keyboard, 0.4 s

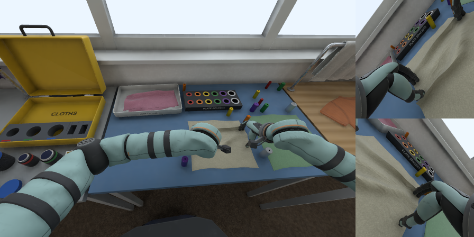R 293 475 279, 0 100 0, -3 0 100, 66, tips 13 0 104, 18 78 106, 3 80 106. L 86 480 255, 0 100 -3, 3 -3 -100, 22, tips 13 -21 104, 17 -55 105, 4 -56 105. Base. Head -8 38. Camera 493, 3 79 61, 100 -3 0

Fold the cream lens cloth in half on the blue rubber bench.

R> a1 w3 i1 q1 x1 L> r1 w15 z3 index 1 -2 0 middle 0 -1 0
